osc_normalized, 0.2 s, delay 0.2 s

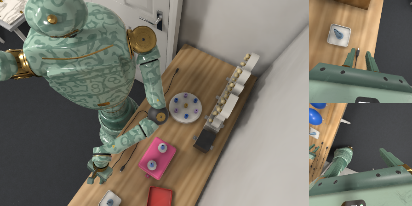R 470 -543 468, 0 0 -100, 0 -100 0, 110. L 479 -97 107, 35 -37 -86, -72 -70 1, 32. Base. Camera 582 182 1102, -40 7 -91, 22 98 -2

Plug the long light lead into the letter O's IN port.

[0.000, 0.000, 0.000, 0.000, 0.000, 0.000, -1.00, 0.001, -0.001, -0.005, 0.000, 0.000, 0.000, 0.42, 0.000, 0.000, 0.000]
